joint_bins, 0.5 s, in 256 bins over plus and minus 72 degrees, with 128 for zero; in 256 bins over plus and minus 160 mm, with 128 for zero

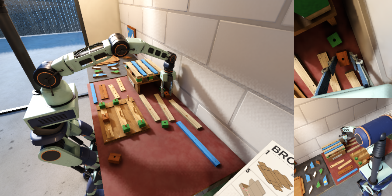R joints 6 68 18 50 -18 64 -73, 702 12 27, 0 1 -100, 99 -14 0, 50. Torso joints 352. Base. Camera 222 -754 630, 31 75 -59, 92 -39 -1

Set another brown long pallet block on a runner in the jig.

128 128 128 128 128 128 128 0 128 128 128 128
